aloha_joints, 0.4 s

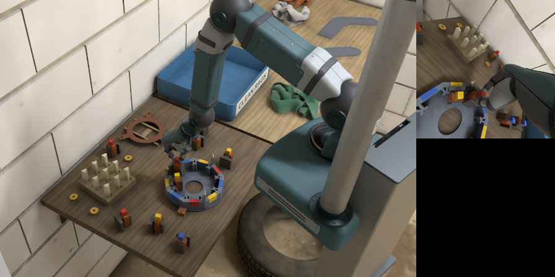R joints -13 64 111 -24 -8, 517 114 109, -11 -11 -99, 93 33 -14, 4, tips 16 32 124, 16 58 125, 6 46 63. Torso joints 903. Base. Camera -327 785 1214, 53 -50 -68, -66 -75 5
[-0.223, 1.115, 1.941, -0.420, -0.139, 0.05, 0.016, 0.032, 0.124, 0.016, 0.058, 0.125, 0.006, 0.046, 0.063, 0.903, 0.000, 0.000, 0.000]

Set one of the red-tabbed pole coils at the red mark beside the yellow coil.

[-0.221, 1.201, 1.985, -0.682, -0.141, 0.00, 0.017, 0.043, 0.120, 0.018, 0.047, 0.122, 0.006, 0.046, 0.063, 0.903, 0.000, 0.000, -0.001]
